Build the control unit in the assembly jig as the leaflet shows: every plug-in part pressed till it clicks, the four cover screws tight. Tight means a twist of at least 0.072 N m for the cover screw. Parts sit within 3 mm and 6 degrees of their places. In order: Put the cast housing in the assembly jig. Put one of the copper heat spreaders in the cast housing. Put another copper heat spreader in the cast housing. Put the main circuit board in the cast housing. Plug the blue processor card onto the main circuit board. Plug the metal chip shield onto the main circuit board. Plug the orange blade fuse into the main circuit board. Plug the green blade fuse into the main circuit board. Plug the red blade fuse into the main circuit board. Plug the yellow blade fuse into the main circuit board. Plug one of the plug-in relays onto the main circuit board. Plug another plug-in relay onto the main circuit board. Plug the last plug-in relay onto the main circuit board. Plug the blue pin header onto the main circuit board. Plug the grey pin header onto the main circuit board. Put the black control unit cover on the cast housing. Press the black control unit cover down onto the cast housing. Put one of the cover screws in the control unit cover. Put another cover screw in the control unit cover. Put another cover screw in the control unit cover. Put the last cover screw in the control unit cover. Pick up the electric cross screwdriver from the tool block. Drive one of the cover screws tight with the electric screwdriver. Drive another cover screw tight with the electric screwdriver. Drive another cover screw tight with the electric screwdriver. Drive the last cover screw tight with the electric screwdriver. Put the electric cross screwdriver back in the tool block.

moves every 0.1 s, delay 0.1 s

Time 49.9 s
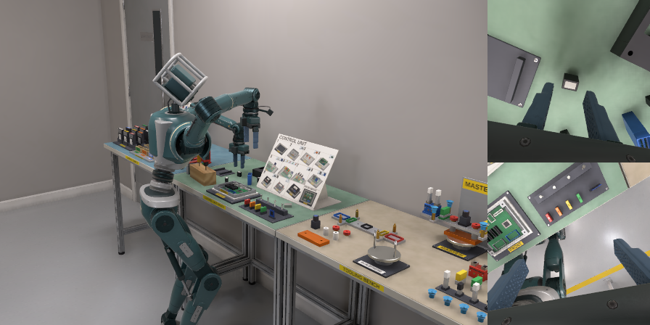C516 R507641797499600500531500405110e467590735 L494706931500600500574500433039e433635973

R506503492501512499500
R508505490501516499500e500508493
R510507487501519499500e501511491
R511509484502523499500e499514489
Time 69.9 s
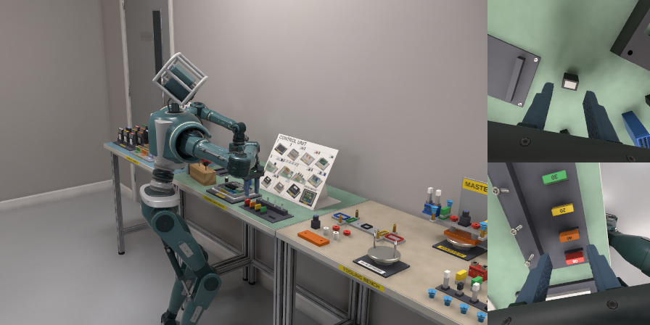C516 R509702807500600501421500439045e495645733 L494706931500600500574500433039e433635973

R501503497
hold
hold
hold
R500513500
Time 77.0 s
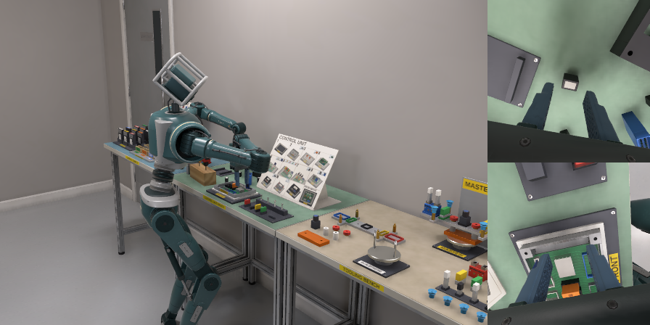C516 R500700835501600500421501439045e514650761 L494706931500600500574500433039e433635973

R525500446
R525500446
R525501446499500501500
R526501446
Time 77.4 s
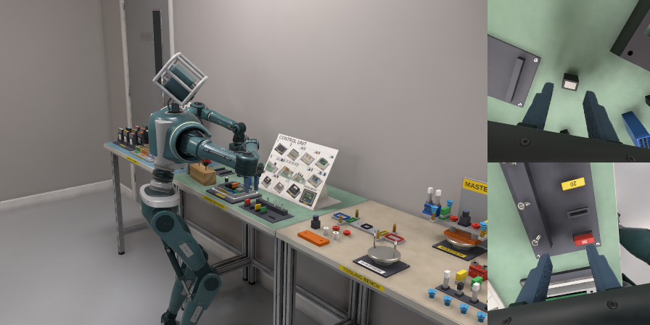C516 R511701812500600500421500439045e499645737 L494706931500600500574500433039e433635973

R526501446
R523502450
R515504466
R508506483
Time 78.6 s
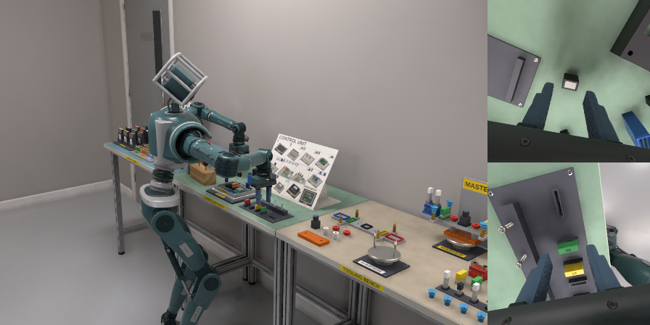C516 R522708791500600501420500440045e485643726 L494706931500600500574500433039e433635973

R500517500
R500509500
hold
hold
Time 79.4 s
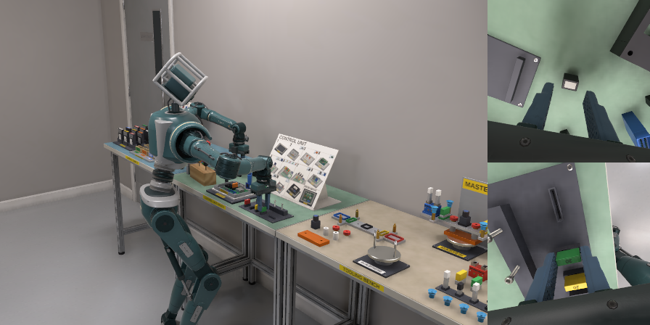C516 R522712791499600501420500440028e485644726 L494706931500600500574500433039e433635973

hold
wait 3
R500496500
R500491500499499499500
R500485500
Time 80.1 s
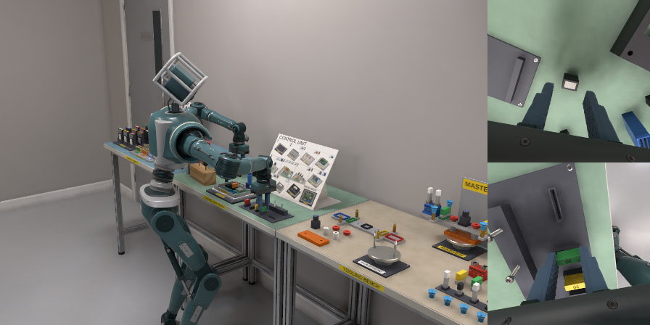C516 R522711791500600501420500440028e485643726 L494706931500600500574500433039e433635973

R499481502
R493477515
R486475530e519498513
R479480544500500501500e530501522
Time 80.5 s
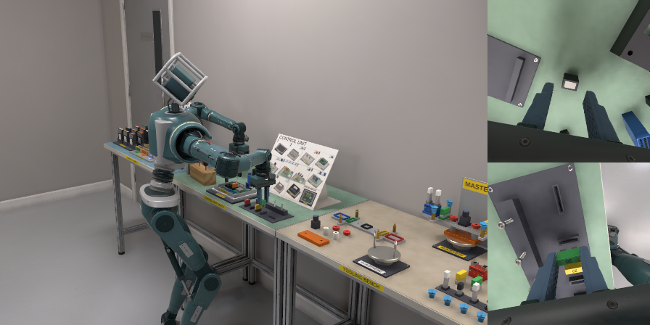C516 R519702795501600500420501439028e489642728 L494706931500600500574500433039e433635973

R475486553e538506532
R472491556e542507542
R472493557
R472495557
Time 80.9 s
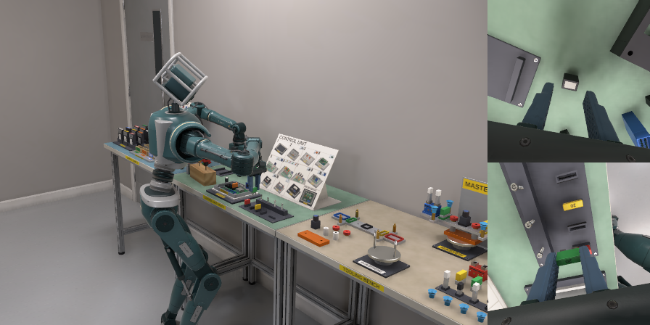C516 R508696818500600499421500439028e507645746 L494706931500600500574500433039e433635973

R472496557
R472497556
R471498556
R472502557
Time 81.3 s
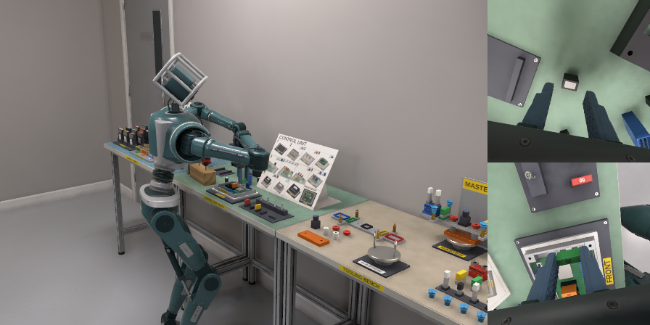C516 R496695842500600499421500439028e519648775 L494706931500600500574500433039e433635973

R474506554
R481513539
R489518523
R496518510
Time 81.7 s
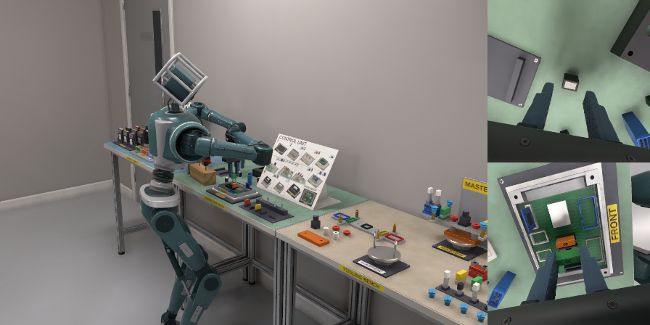C516 R486699862500600499421499439028e520652797 L494706931500600500574500433039e433635973

R499514503
R500508500
hold
hold
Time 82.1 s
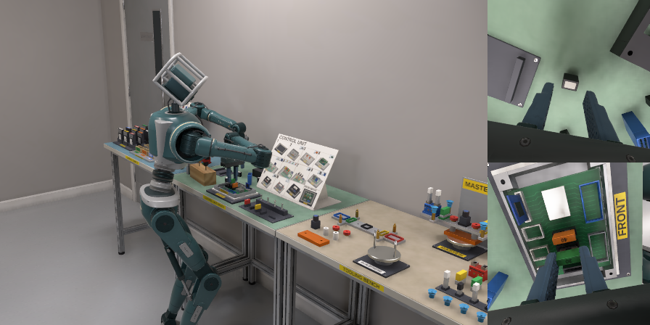C516 R486704863500600500421500439028e520654797 L494706931500600500574500433039e433635973

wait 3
R500501501
R500504501
R500506500
R500506499
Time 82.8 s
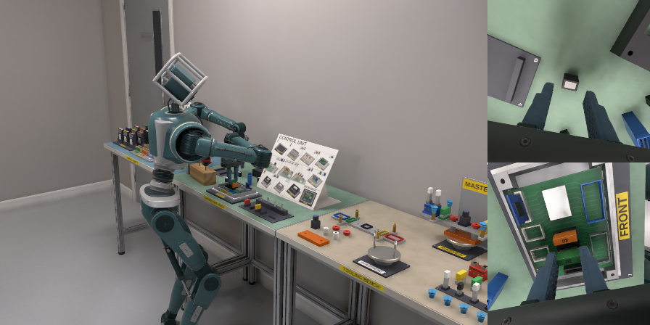C516 R486705864500600500421500439028e520655797 L494706931500600500574500433039e433635973

R500505500
R500506500
R500507500
R500508500
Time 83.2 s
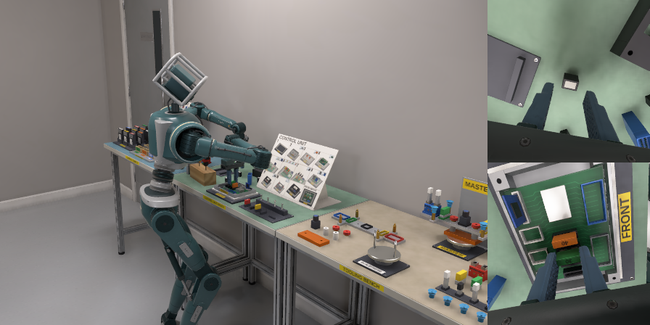C516 R486706863500600500421500439028e519655797 L494706931500600500574500433039e433635973

R500509500
R500510500
R500509500
hold
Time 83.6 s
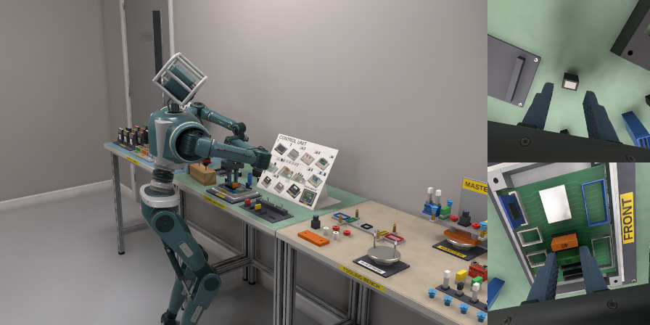C516 R486708864500600500421500439028e519656797 L494706931500600500574500433039e433635973

R500500500
hold
hold
hold
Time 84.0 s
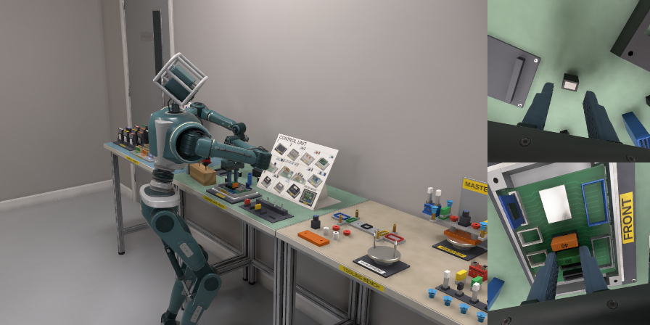C516 R486708864500600500421500439028e519656797 L494706931500600500574500433039e433635973

hold
hold
R500501500500500500510
R500501500500500500507
R500500500
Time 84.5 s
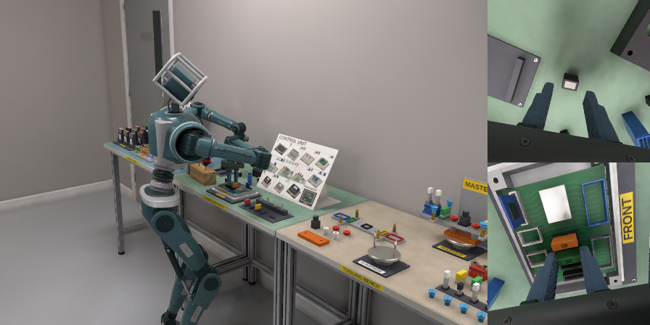C516 R486708864500600500421500439033e519656797 L494706931500600500574500433039e433635973

hold
R500498500
R500490500
R501482498500500500510
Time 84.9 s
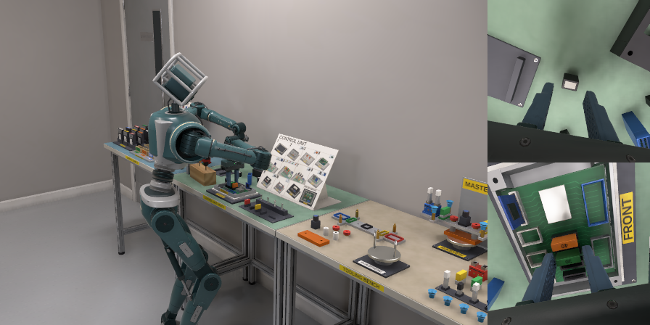C516 R486708863500600500421500439035e519656797 L494706931500600500574500433039e433635973

R506483484
R512489467
R518495452
R521499444500500500500
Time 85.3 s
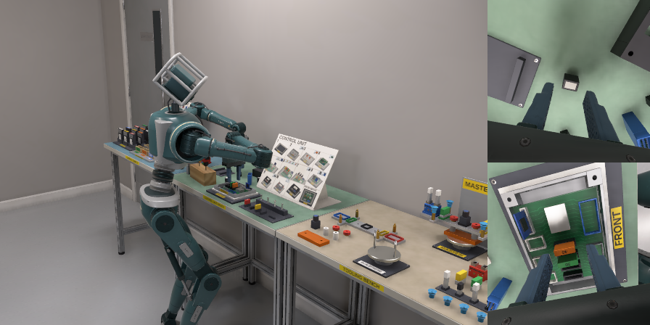C516 R489701854500600500421500439045e520652782 L494706931500600500574500433039e433635973

R522501442
R523501441
R522501441
R519501444
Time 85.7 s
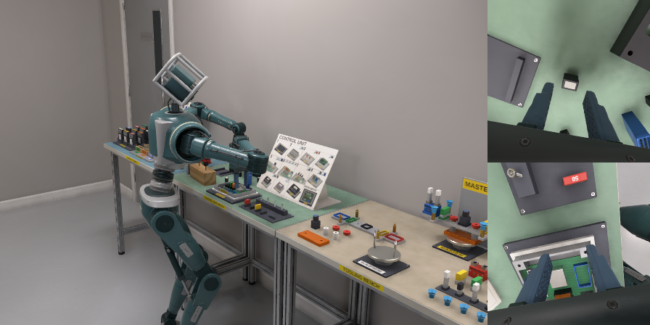C516 R499701828500600501421500439045e509648750 L494706931500600500574500433039e433635973

R512503461
R505506481
R502505493
hold
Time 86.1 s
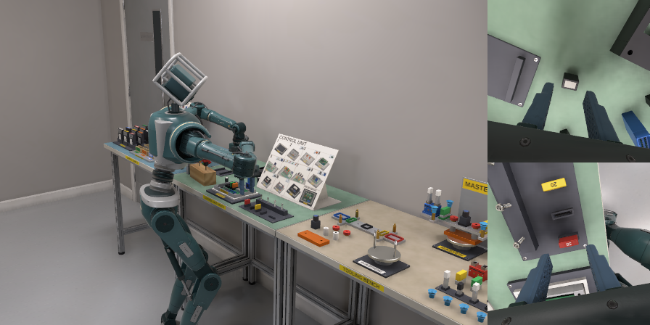C516 R503703814500600501421500439045e500646739 L494706931500600500574500433039e433635973

hold
hold
R500513502
R500524502
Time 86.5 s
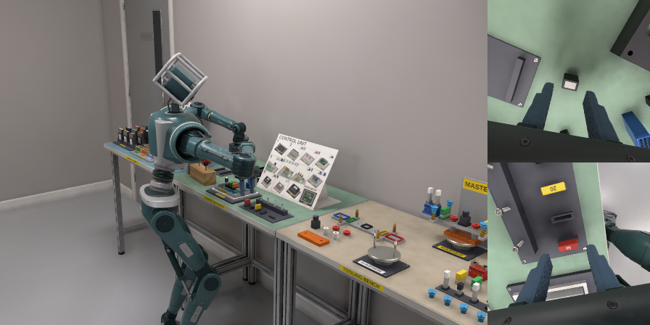C516 R504703814500600500421500439045e500646739 L494706931500600500574500433039e433635973

R500524501
R500517500
R500509500
hold
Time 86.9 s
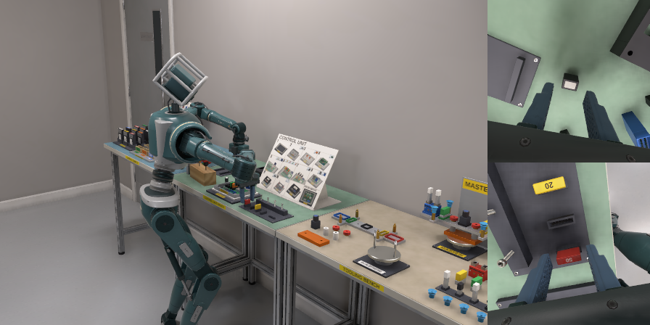C516 R504713815500600500420500439045e500650740 L494706931500600500574500433039e433635973

hold
R500499500500500500475
hold
hold
hold
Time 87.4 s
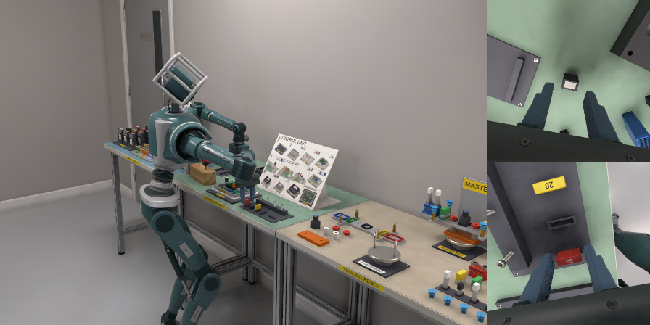C516 R504712815500600500420500439031e500650740 L494706931500600500574500433039e433635973

hold
hold
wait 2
R500496499
R500490499
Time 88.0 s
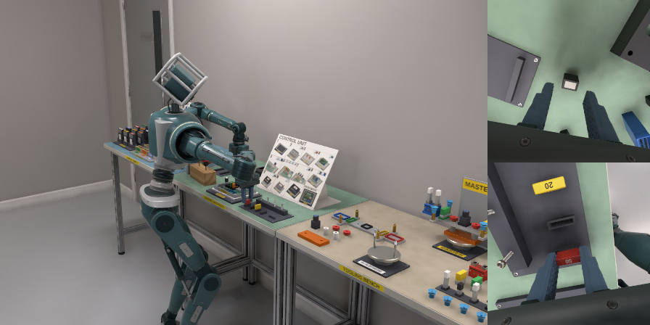C516 R504712815500600500420500439028e500650740 L494706931500600500574500433039e433635973

R500485499
R499482502e503491500
R496483519e516496516
R491485537500500500500e529502537
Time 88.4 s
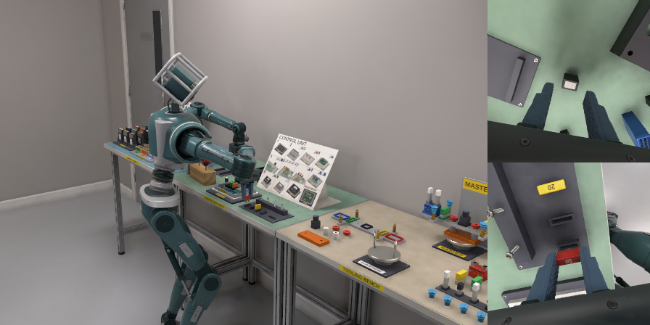C516 R503705815500600501420500439028e503648742 L494706931500600500574500433039e433635973

R484487552e536507555
R479487559e535506568
R475486561e530502573
R474486560
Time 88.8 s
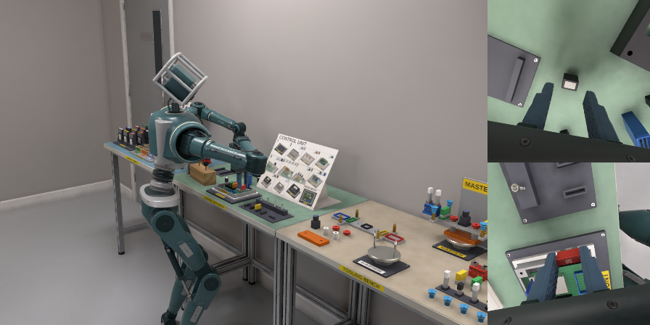C516 R496700838500600500420500439028e518649771 L494706931500600500574500433039e433635973

R473490560
R474496557
R481507542
R489516525
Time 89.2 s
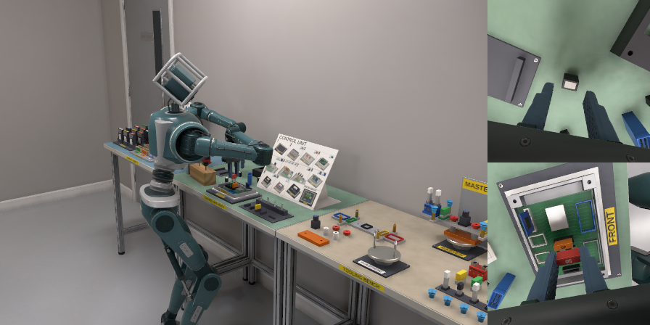C516 R485696863501600499420500439028e520650800 L494706931500600500574500433039e433635973

R496518511
R499514503
R500508500
hold
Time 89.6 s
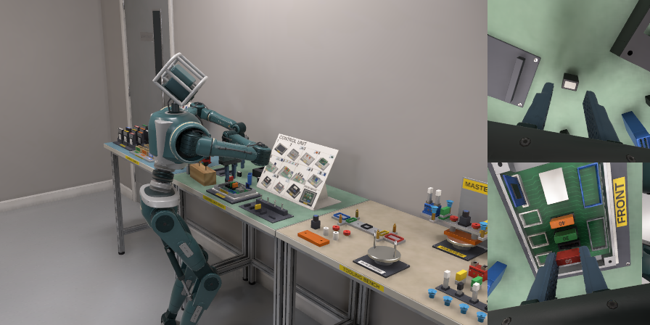C516 R483703867500600500420500439028e519654802 L494706931500600500574500433039e433635973

hold
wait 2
R499500501
R499502501
R499504500
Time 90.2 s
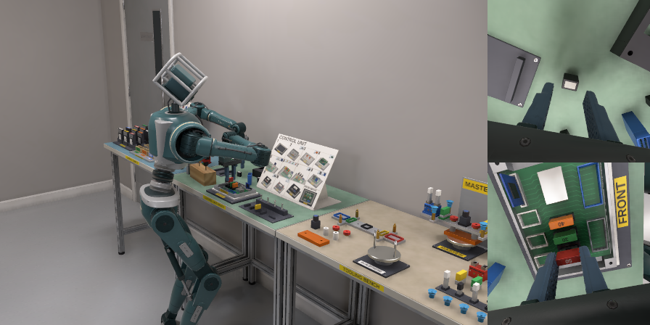C516 R483704868500600500421500439028e519654802 L494706931500600500574500433039e433635973

R500505500
R500506500
R500506500
R500506500
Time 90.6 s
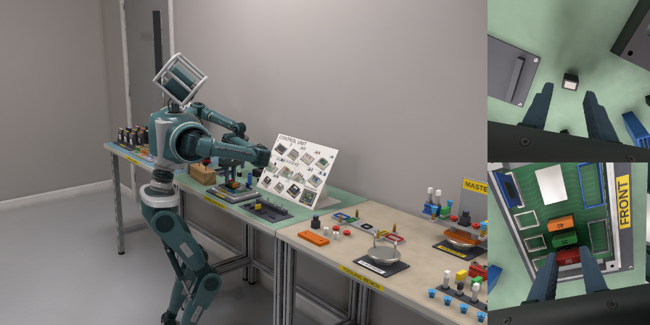C516 R483706868500600500421500439028e519655802 L494706931500600500574500433039e433635973

R500507500
R500508500
R500508500
R500510500
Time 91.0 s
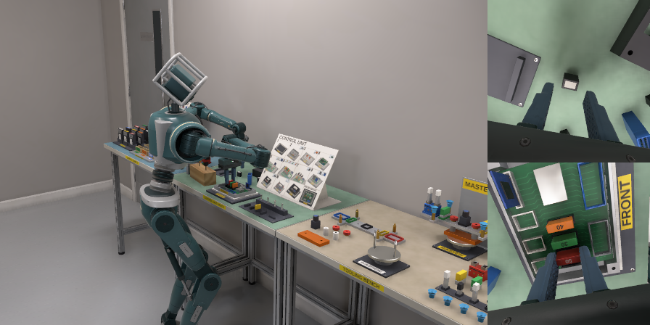C516 R483707868501600500420501439028e519656802 L494706931500600500574500433039e433635973

R500510500
R500508500
hold
R500500500
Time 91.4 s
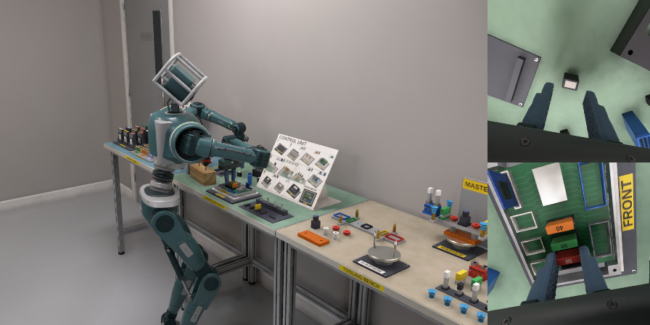C516 R483708868500600500420500439028e519656802 L494706931500600500574500433039e433635973

hold
hold
hold
hold
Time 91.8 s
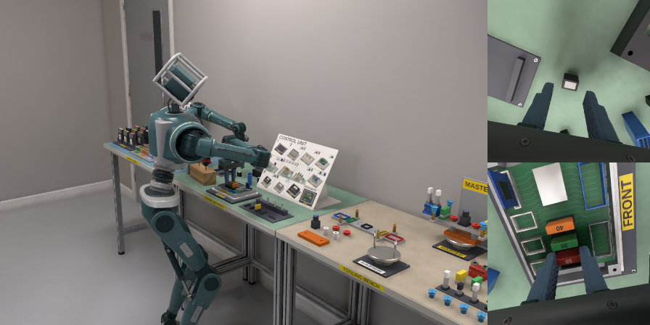C516 R483708868500600500420500439028e519656802 L494706931500600500574500433039e433635973

hold
R500501500500500500510
R500501500500500500507
hold
hold
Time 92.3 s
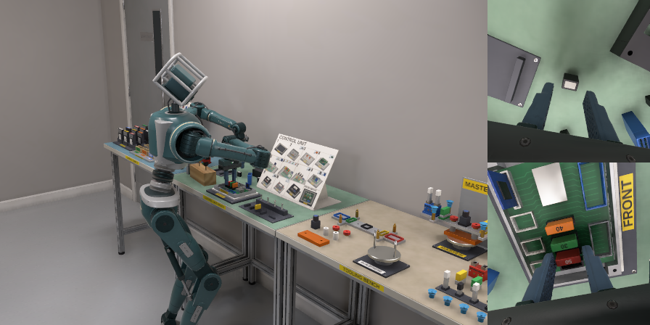C516 R483708868500600500420500439035e519656802 L494706931500600500574500433039e433635973

R500494500
R500484500
R504480491500500500510
R512484476
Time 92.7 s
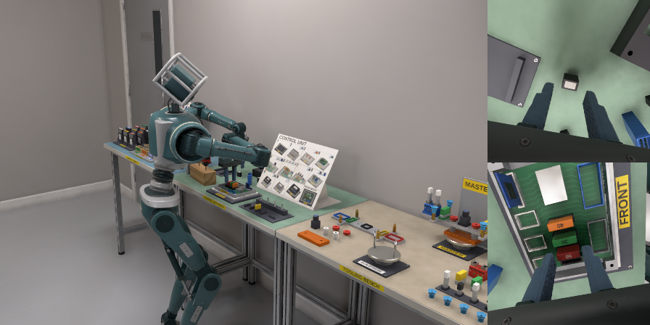C516 R483703866500600500420500439035e519653801 L494706931500600500574500433039e433635973

R519490461
R523495451
R525498447
R525499445
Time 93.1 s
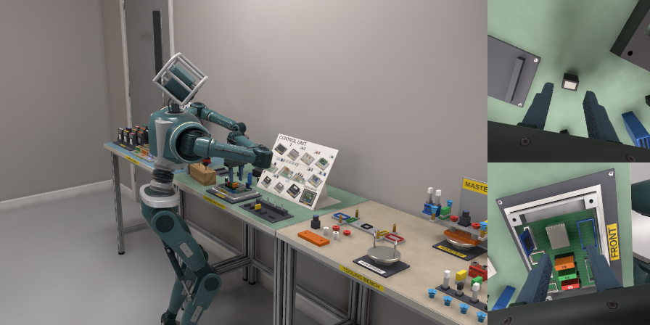C516 R493700846500600501420501439045e519650776 L494706931500600500574500433039e433635973

R525499445
R526500445
R526501446
R526502446
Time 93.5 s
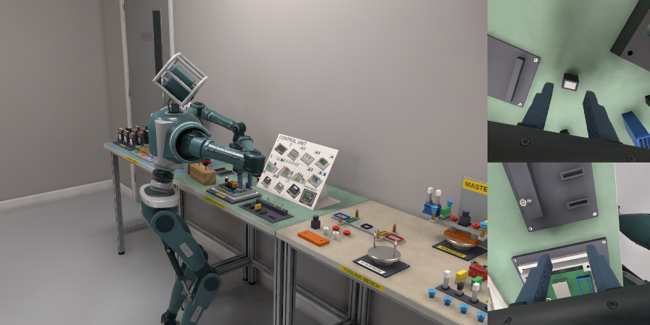C516 R504700823500600501421501439045e507647747 L494706931500600500574500433039e433635973

R526503446
R525504446
R520505456499500500500
R512506475
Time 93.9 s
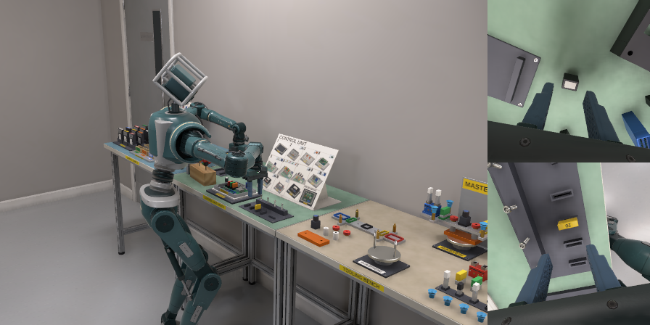C516 R514701801500600501420500440045e490643729 L494706931500600500574500433039e433635973

R505505490
R501503497
hold
hold
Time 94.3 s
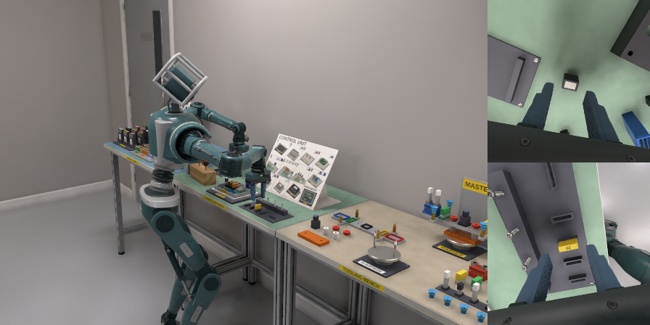C516 R515703798500600501420500439045e489643728 L494706931500600500574500433039e433635973

hold
R501513501
R501524502
R500524501
R500517501
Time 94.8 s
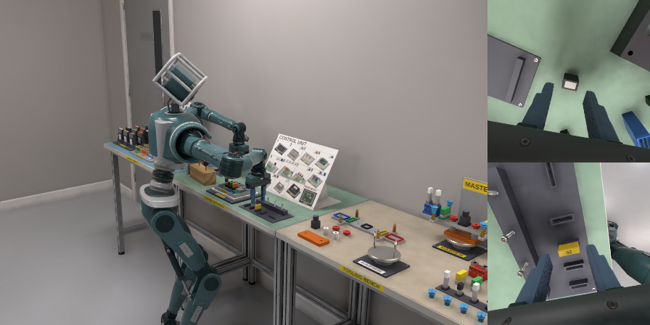C516 R516709799499600500420500439045e490645729 L494706931500600500574500433039e433635973

R500508500
R500502500
hold
R500500500500500500475
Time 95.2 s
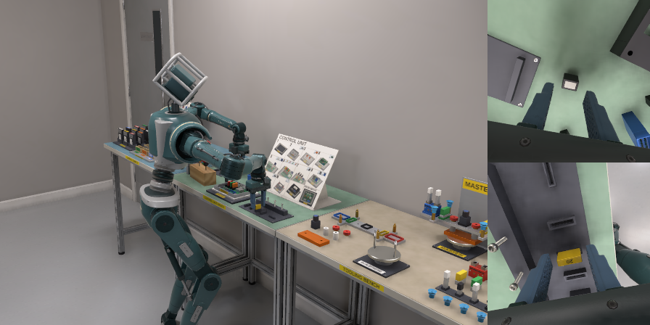C516 R516713799500600501420500440045e490645729 L494706931500600500574500433039e433635973

R500500500
hold
hold
hold
